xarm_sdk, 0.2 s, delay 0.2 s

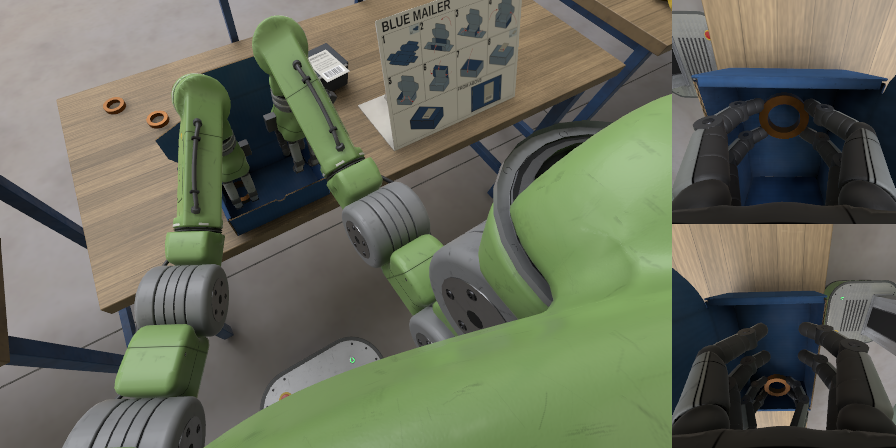R 529 -181 917, 0 0 -100, -100 0 0, 34, tips 18 -25 146, 18 25 147, -18 25 147, -18 -25 146. L 548 -38 860, 0 1 -100, 100 -1 0, 42, tips 19 29 146, 18 -29 146, -18 -26 146, -18 27 146. Base. Camera 88 -32 1479, 40 -22 -89, -48 -88 0
right.set_servo_cartesian([529.1, -181.1, 916.6, 179.9, 0.0, -90.0])
right.set_gripper_position(228)
right.move_thumb(18.4, -25.2, 146.4)
right.move_index(18.4, 24.6, 146.9)
right.move_middle(-18.4, 25.0, 146.8)
right.move_ring(-18.4, -25.1, 146.4)
left.set_servo_cartesian([547.9, -38.5, 859.6, -179.8, -0.5, 89.2])
left.set_gripper_position(281)
left.move_thumb(19.3, 28.6, 146.1)
left.move_index(18.4, -29.1, 146.1)
left.move_middle(-18.4, -26.3, 146.1)
left.move_ring(-18.4, 27.0, 146.4)
base.move(0.0, 0.0, 0.0)

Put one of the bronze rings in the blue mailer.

right.set_servo_cartesian([530.3, -180.9, 915.7, 179.8, 0.0, -90.0])
right.set_gripper_position(230)
right.move_thumb(18.4, -25.0, 146.7)
right.move_index(18.4, 24.9, 147.0)
right.move_middle(-18.4, 25.2, 146.9)
right.move_ring(-18.4, -24.5, 146.9)
left.set_servo_cartesian([549.1, -37.3, 820.7, -180.1, -0.2, 89.3])
left.set_gripper_position(182)
left.move_thumb(18.9, 16.0, 142.8)
left.move_index(18.4, -8.1, 140.2)
left.move_middle(-18.4, -8.3, 140.3)
left.move_ring(-18.4, 7.6, 140.5)
